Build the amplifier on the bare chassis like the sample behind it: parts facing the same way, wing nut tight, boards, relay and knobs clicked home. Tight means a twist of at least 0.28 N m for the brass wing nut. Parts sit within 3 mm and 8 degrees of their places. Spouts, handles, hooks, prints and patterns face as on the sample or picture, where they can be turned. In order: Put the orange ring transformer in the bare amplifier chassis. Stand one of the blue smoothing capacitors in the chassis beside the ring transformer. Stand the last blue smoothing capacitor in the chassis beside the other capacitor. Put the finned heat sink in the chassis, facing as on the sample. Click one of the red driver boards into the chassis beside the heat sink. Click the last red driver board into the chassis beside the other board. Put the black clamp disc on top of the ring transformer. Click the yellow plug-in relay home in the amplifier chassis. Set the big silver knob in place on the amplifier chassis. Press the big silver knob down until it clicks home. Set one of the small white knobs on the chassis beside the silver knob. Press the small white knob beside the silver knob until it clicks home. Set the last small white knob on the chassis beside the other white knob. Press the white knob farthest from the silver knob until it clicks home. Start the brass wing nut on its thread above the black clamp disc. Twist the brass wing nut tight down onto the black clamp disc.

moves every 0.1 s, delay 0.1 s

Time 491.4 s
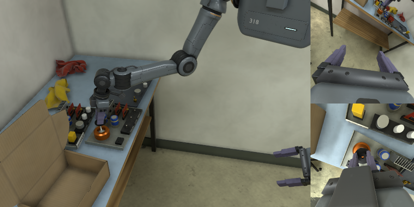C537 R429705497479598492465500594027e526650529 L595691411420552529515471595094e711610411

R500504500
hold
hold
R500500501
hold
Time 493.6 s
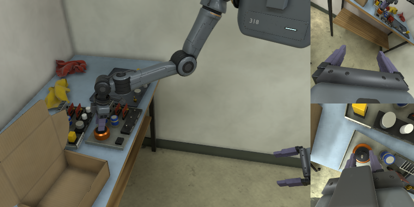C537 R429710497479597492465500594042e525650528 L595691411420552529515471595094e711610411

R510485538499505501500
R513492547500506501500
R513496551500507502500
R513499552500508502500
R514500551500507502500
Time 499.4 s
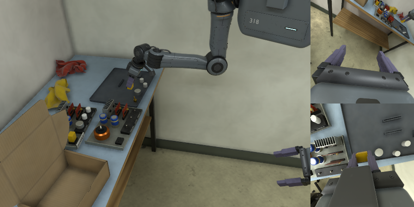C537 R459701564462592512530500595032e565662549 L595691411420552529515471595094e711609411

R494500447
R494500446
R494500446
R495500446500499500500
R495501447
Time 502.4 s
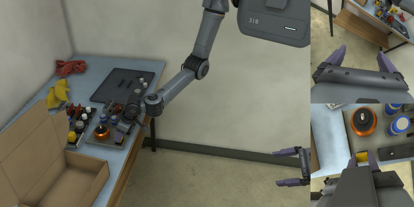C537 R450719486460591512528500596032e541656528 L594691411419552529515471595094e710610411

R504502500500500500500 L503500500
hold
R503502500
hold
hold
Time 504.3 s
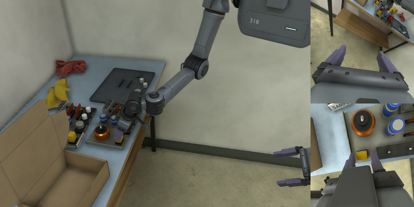C537 R451714486460591511528500596047e539656530 L595691411420552529515471595094e710610411

R504490530500501499500
R506498543
R507501550500501499500
R508501554500501499500
R508501555500501499500
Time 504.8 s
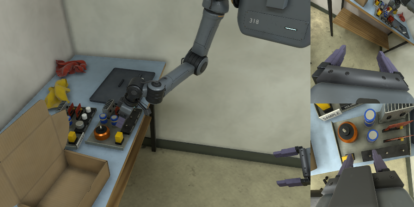C537 R454708507461591511529501596060e545660549 L595691411420552529515471594094e710610411

R508501555500501499500
R508501554500502499500
R507500554
R507500554500501499500
R507501554500501499500
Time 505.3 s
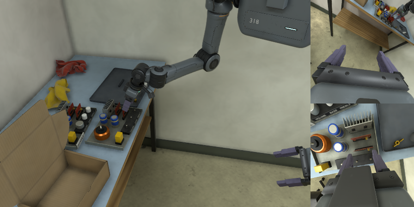C537 R458708534463592512531500595060e559661556 L595691411420552529515471594094e710610411

R507502554500501499500
R508503554500501499500
R508503555500502499500
R507505554
R507508554501501499500
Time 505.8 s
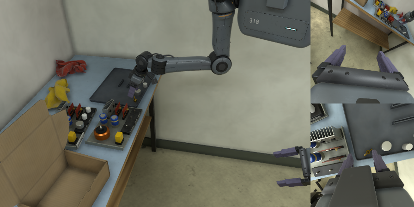C537 R463710564465593512533500595060e570661547 L595691411420552529515471595094e710610411

R507512545501501499500
R505515531
R502514516500501500500
R501510506
R500505502
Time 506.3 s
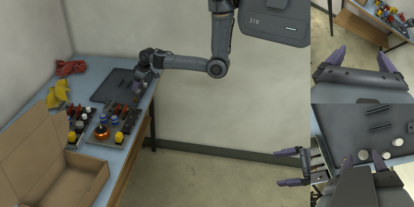C537 R466716584466593512534500594060e566661539 L595691411420552529515471595094e710610411

hold
hold
hold
hold
R499505499
R498510499
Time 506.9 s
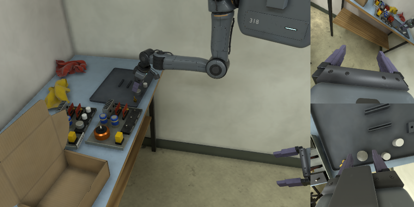C537 R466717584466593513534499594060e566661538 L595691411420552529515471595094e710610411

R498514499
R499515499500500500460
R500512500500500500460
R501508501500500500460
hold
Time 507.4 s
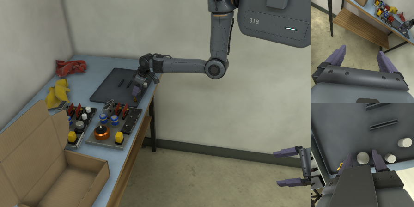C537 R466724583467593513534500594060e565661538 L595691411420552529515471595094e710610411

R500501500500500500460
R500500499500500500463
hold
R500500500
hold
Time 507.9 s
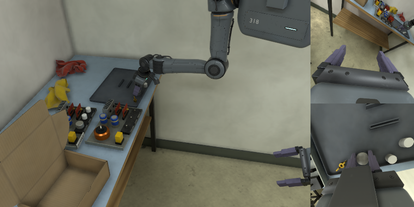C537 R466725584467593513534500594036e565661537 L595691411420552529515471595094e710610411

hold
R500492500
R500483497
R499473488500497500500
R497468478500494500500
R496471464500490500500
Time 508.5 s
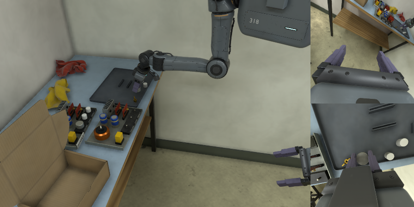C537 R465716580466593512531499595036e567661538 L595691411420552529515471595094e710610411

R495478454500487500500
R494486449499486500500
R494491448499486500500
R493495446500486500500
R494498446500486500500
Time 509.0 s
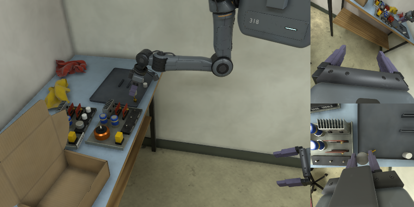C537 R462707554464593503507500600036e571661543 L595691411420552529515471595094e710610411

R494499446499486500500
R494500446499485500500
R494502446500485500500
R494504446500486500500
R495507448499486500500
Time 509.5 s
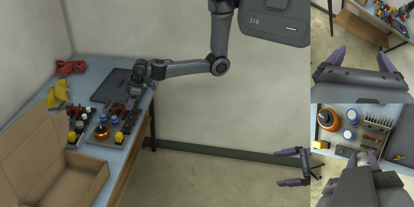C537 R459707524465593494480499598036e567662545 L595691411420552529515471595094e710610411

R496511452499487500500
R497514465500491500500
R498514481500495500500
R499511493
R500507498
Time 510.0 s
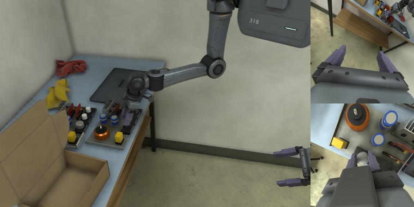C537 R456714506467593487463500593036e561661540 L595691411420552529515471595094e710610411

R500504500
R500502501
hold
hold
R501502500
R501505500
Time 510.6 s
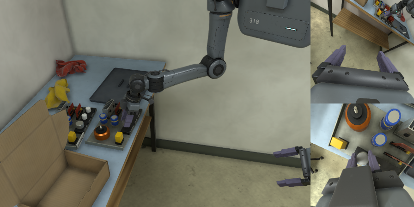C537 R456715506467593487464500593036e561661539 L595691411420552529515471595094e710610411

R501507501
R501507500e502498492
R501508500e502498493
R501508501e500500498
Re500501499
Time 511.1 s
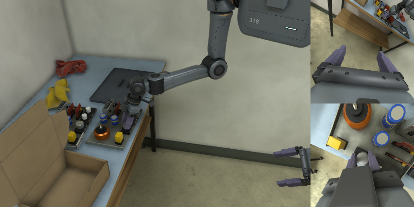C537 R456719505466593487464500593036e562661536 L595691411420552529515471595094e710609411

R501503501
hold
hold
R501503501500500500511
hold
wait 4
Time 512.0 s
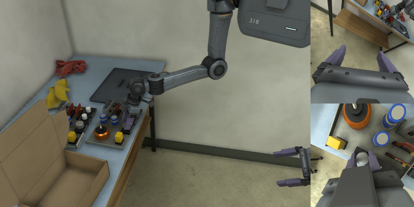C537 R457720506467593487463500593045e562661536 L595691411420552529515471595094e710610411

R499495499 L500500500
R499488499
R498485499
R496487499
R495491499
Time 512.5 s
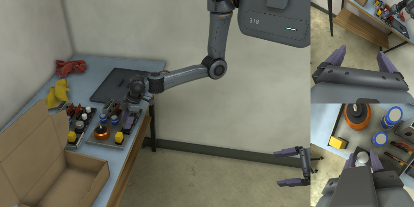C537 R456716506467593487464500593047e561661537 L595691411420552529515471595094e710610411

R497496499
hold
hold
R500500500500500500460
R500500500500500500460
R500500500500500500460
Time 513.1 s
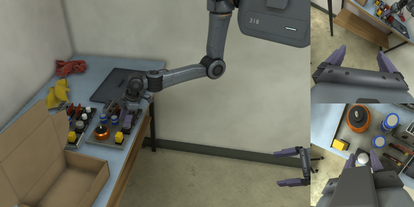C537 R455714505467593487464500593047e560661537 L595691411420552529515471595094e711610411

R500500500500500500460
R500500500500500500470
hold
hold
hold
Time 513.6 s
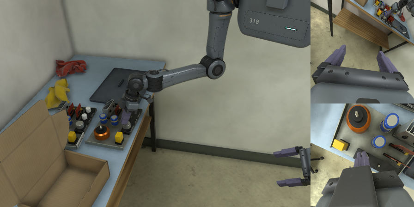C537 R455714505467593487464500593000e560661537 L595691411420552529515471595094e710610411

R500503500
R501507500
R502510501
R505516502
R506521502
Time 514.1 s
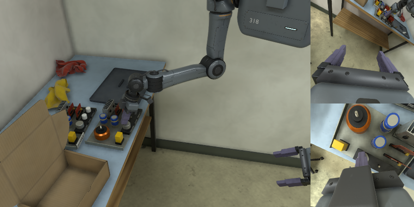C537 R455714505466593487464500593000e561661537 L595691411420552529515471595094e710610411

R506523503
R507525503
hold
hold
R507527503
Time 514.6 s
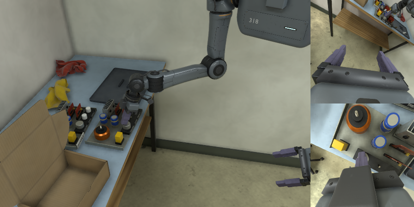C537 R455715505465593486463500593000e562661536 L595691411420552529515471595094e710610411

R508529503
R503502500500500500510 L503500500
R503502500500500500505
R502502500
R501502500
hold
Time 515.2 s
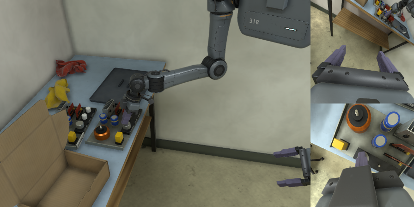C537 R456715505465593486464500593000e562661537 L595691411420552529515471595094e711610411

hold
Re499500505
Re497501514
Re495501520
Re493501521
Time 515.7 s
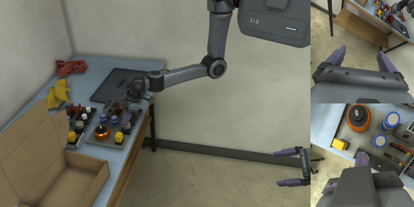C537 R456715505465593486464500593000e561661539 L595691411420552529515471595094e710610411

Re492501521
Re491500521
R501500501e492500518
R501496502e496500510
R502491508500501500500
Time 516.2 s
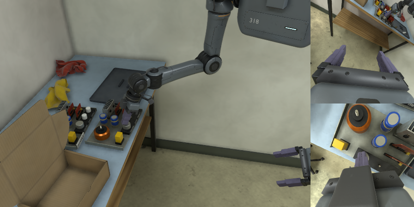C537 R456714505465593486464500593000e558661550 L595691411420552529515471595094e710610411

R504489520500504500500
R507492534500507501500
R509495547500510501500
R510497553500512501500
R510498554500512502500e526498509
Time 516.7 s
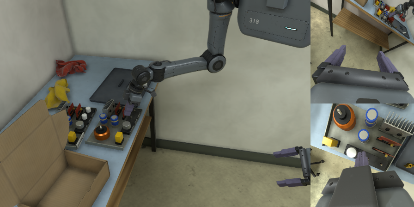C537 R459710519463592489473500596000e565662553 L595691411420552529515471594094e710610411

R510499555500512502540e524497505
R511500556500511502540e522497499
R510501554500511502540e519498495
R510501554500512502540e514498493
R510501555500512502531e510498493
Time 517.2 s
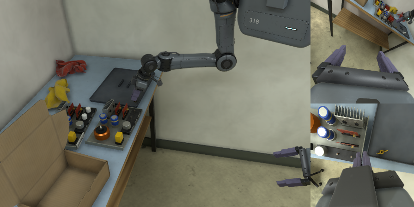C537 R465710549458591498495500600015e578660553 L595691411420552529515471594094e710610411

R511502555500512501500
R511502555501512501500
R511503555501511502500
R510504555500511502500
R510506553500512501500
